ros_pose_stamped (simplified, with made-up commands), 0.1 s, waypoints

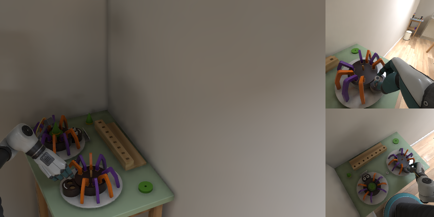R 151 -403 90, 40 -30 -87, -58 -81 1, 5, tips 15 33 124, 16 62 125, 7 45 63, -10 43 55, -22 42 51. Base. Camera -977 -865 1156, 84 10 -54, 16 -98 7
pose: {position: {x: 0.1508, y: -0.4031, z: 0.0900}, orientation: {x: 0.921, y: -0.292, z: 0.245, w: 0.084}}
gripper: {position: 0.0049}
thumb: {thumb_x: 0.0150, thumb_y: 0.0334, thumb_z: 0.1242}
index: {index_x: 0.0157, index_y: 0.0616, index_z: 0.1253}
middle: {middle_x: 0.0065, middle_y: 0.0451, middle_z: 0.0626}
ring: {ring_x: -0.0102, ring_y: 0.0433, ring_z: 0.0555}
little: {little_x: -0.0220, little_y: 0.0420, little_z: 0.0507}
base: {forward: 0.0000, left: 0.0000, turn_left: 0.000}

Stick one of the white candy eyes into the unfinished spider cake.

pose: {position: {x: 0.1512, y: -0.4025, z: 0.0775}, orientation: {x: 0.923, y: -0.284, z: 0.245, w: 0.082}}
gripper: {position: 0.0000}
thumb: {thumb_x: 0.0163, thumb_y: 0.0406, thumb_z: 0.1224}
index: {index_x: 0.0168, index_y: 0.0537, index_z: 0.1231}
middle: {middle_x: 0.0064, middle_y: 0.0439, middle_z: 0.0643}
ring: {ring_x: -0.0105, ring_y: 0.0428, ring_z: 0.0557}
little: {little_x: -0.0213, little_y: 0.0410, little_z: 0.0513}
base: {forward: 0.0001, left: 0.0001, turn_left: 0.000}
